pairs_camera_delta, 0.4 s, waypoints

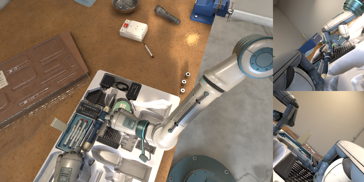R -105 126 680, -57 13 81, -74 -53 -43, 0, tips 21 45 80, 17 52 120, 6 37 88, -8 32 78, -20 32 71. L -186 227 628, 5 -1 100, -10 99 2, 0, tips 22 -45 80, 18 -48 118, 6 -36 86, -9 -32 78, -20 -32 71. Camera 738, -2 -44 -90

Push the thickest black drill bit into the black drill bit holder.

R: position x=-4 y=+12 z=+9 rotation rx=+0.0 ry=+0.5 rz=-0.3 thumb thumb_x=-1 thumb_y=+0 thumb_z=+0 index index_x=+1 index_y=-4 index_z=-1 middle middle_x=+0 middle_y=+0 middle_z=-1 ring ring_x=+0 ring_y=+0 ring_z=+0 little little_x=+0 little_y=+0 little_z=+0 | L: position x=+0 y=+9 z=+13 rotation rx=-1.1 ry=+0.3 rz=+0.0 thumb thumb_x=-1 thumb_y=+0 thumb_z=+0 index index_x=+2 index_y=+10 index_z=-4 middle middle_x=+0 middle_y=+0 middle_z=+1 ring ring_x=+0 ring_y=+0 ring_z=+0 little little_x=+0 little_y=+0 little_z=+0
